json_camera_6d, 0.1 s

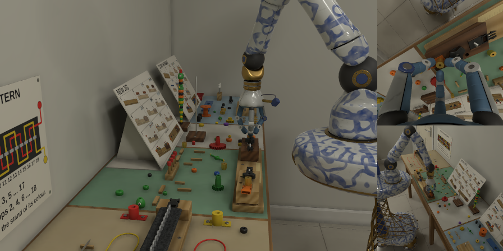R 217 19 1425, 0 96 27, -92 11 -37, 23, tips 0 -20 147, 17 9 146, -17 10 146. Base. Camera 503, -1 -96 -27
{"arm": {"position": [0.217, 0.019, 1.425], "rotation": [0.383, 0.252, -0.889, -0.924, 0.109, -0.367], "gripper": 0.023, "thumb": [0.000, -0.020, 0.147], "index": [0.017, 0.009, 0.146], "middle": [-0.017, 0.010, 0.146]}, "base": [0.000, 0.000, 0.000]}

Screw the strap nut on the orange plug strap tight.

{"arm": {"position": [0.217, 0.019, 1.425], "rotation": [0.760, 0.175, -0.626, -0.650, 0.211, -0.730], "gripper": 0.024, "thumb": [0.000, -0.020, 0.147], "index": [0.017, 0.009, 0.146], "middle": [-0.017, 0.010, 0.146]}, "base": [0.000, 0.000, 0.000]}
